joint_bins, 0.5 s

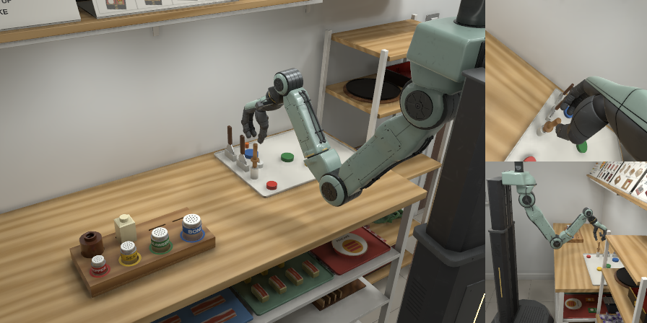R joints -15 27 114 -2 -104 2, 643 165 171, 1 0 -100, 98 20 1, 31, tips 20 31 148, 31 81 150, 8 80 149, -14 48 79. Torso joints 638. Base. Camera -670 796 928, 79 -35 -51, -40 -92 2

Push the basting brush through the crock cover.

128 118 123 128 143 129 67 128 129 128 128 127 128 128 129 128 129 128 128 128 128 128 128
